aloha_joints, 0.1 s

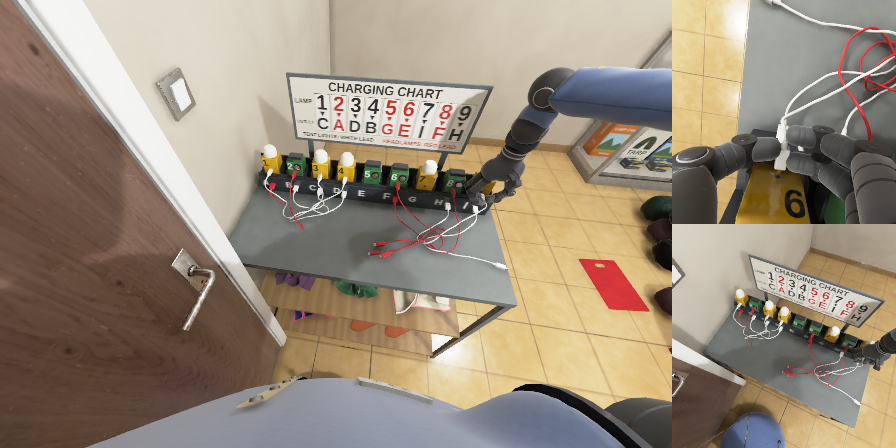R joints 105 59 -118 101 -74 5 43, 727 -476 96, -1 0 -100, 3 100 0, 4, tips 0 -15 158, 15 11 159, -15 13 160. Torso joints 701. Base. Camera 132 -6 710, 62 2 -79, 3 -100 -1
[1.835, 1.027, -2.058, 1.766, -1.298, 0.089, 0.745, 0.03, 0.000, -0.015, 0.158, 0.015, 0.011, 0.159, -0.015, 0.013, 0.160, 0.701, 0.000, 0.000, 0.000]

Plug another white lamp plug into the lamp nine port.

[1.836, 1.033, -2.056, 1.777, -1.300, 0.085, 0.750, 0.00, 0.000, -0.001, 0.149, 0.015, 0.000, 0.152, -0.015, 0.000, 0.153, 0.701, 0.000, 0.000, 0.000]
